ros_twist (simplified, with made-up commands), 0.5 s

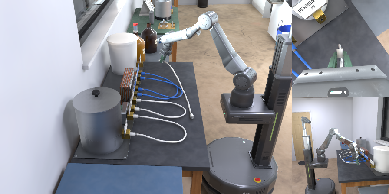R 589 -428 96, 29 -17 -94, -52 -86 0, 19. Base. Camera 562 1604 1020, 7 -85 -53, -100 -6 -3

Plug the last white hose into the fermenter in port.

twist: {linear: {x: 0.135, y: -0.030, z: -0.016}, angular: {x: -0.01, y: 0.00, z: 0.69}}
gripper: {position: 0.000}
cmd_vel: {linear: {x: 0.000, y: 0.000}, angular: {z: 0.000}}
